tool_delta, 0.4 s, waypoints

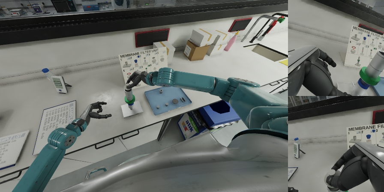R -88 381 381, -76 63 -16, -19 1 98, 5, tips 15 33 124, 16 60 125, 7 45 63. L -214 478 282, 75 50 43, 50 0 -87, 51, tips 15 -2 124, 15 -92 125, 6 -44 74. Base. Camera 653, 0 78 62, 100 0 0

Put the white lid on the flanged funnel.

R489500510500500500495t500507498i501493498m500500500 L500500500500500500501t500500500i500500500m500500500
